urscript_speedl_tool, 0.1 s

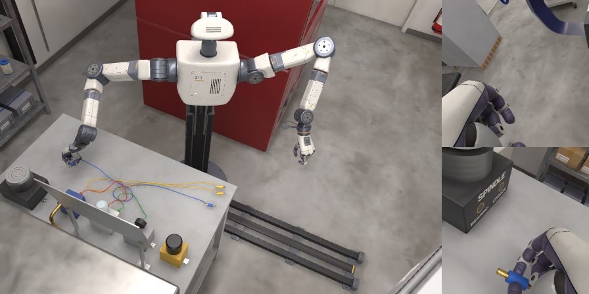R -586 1597 1106, 6 93 -36, -95 17 27, 0, tips 17 35 105, 19 57 108, 7 45 63, -10 43 56, -22 42 51. L 514 1449 1111, -9 100 -3, -36 0 93, 14, tips 18 -27 107, 17 -68 108, 7 -44 75, -10 -40 66, -22 -39 60. Base. Camera 1681, 7 78 62, 100 -9 0

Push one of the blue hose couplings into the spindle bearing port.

speedl(in_tool([0.041, 0.246, 0.036, -0.08, 0.08, 0.27]), a=5) # right
rq_move(255) # right
set_thumb([-0.002, 0.003, 0.012]) # right
set_index([0.000, 0.000, -0.010]) # right
set_middle([0.000, 0.000, 0.000]) # right
set_ring([0.000, 0.000, 0.000]) # right
set_little([0.000, 0.000, 0.000]) # right
speedl(in_tool([0.000, 0.000, 0.000, 0.00, 0.00, 0.00]), a=5) # left
rq_move(219) # left
set_thumb([0.000, 0.000, 0.000]) # left
set_index([0.000, 0.000, 0.000]) # left
set_middle([0.000, 0.000, 0.000]) # left
set_ring([0.000, 0.000, 0.000]) # left
set_little([0.000, 0.000, 0.000]) # left
set_base([0.000, 0.000, 0.00])
